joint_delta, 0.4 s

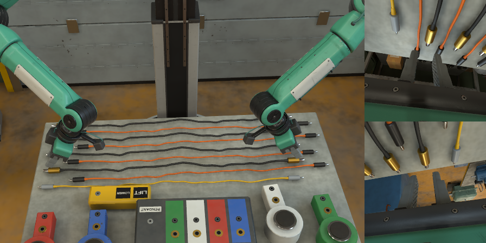R joints 46 45 -84 91 -142 92 -35, 510 -383 60, 0 -53 -85, 100 0 0, 25. L joints 65 38 -111 91 -129 85 -21, 514 330 64, 1 53 -85, -100 0 -1, 25. Torso joints 894. Base. Camera 1355 -41 1108, -68 3 -73, 5 100 0

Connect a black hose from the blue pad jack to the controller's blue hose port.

R495492497488493490504500 L491494498491495493503500 B500500500
